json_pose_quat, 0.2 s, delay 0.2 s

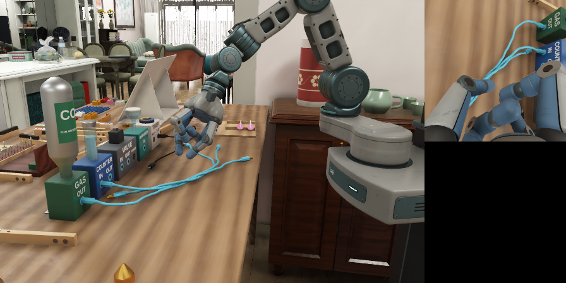R 546 -72 81, 44 36 -82, 62 -78 -1, 19, tips 0 -14 158, 21 0 125, 0 24 158, 23 0 99. Base. Camera 616 820 380, -14 -95 -29, -99 15 0
{"arm": {"position": [0.546, -0.072, 0.081], "rotation": [0.105, -0.901, -0.314, -0.279], "gripper": 0.019, "thumb": [0.000, -0.014, 0.158], "index": [0.021, 0.000, 0.125], "middle": [0.000, 0.024, 0.158], "ring": [0.023, 0.000, 0.099]}, "base": [0.000, 0.000, 0.000]}

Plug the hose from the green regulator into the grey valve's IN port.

{"arm": {"position": [0.525, -0.090, 0.078], "rotation": [0.147, -0.842, -0.454, -0.252], "thumb": [0.000, -0.014, 0.157], "middle": [0.000, 0.024, 0.157], "ring": [0.024, 0.000, 0.098]}}
